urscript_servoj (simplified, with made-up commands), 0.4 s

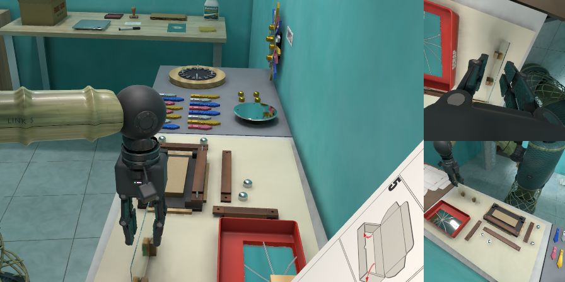R joints 146 49 36 91 -57 -84 -65, 748 -430 174, 0 0 -100, -100 1 0, 36. Torso joints 407. Base. Camera 866 -1093 694, 0 89 -45, 100 2 3
servoj([2.5412, 0.8514, 0.6346, 1.5946, -0.9945, -1.4658, -1.1350])
rq_move(173)
set_torso([0.407])
set_base([0.000, 0.000, 0.0000])

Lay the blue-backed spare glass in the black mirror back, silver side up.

servoj([2.5417, 0.8185, 0.6403, 1.6979, -0.9870, -1.4010, -1.0183])
set_base([0.000, 0.000, 0.0002])
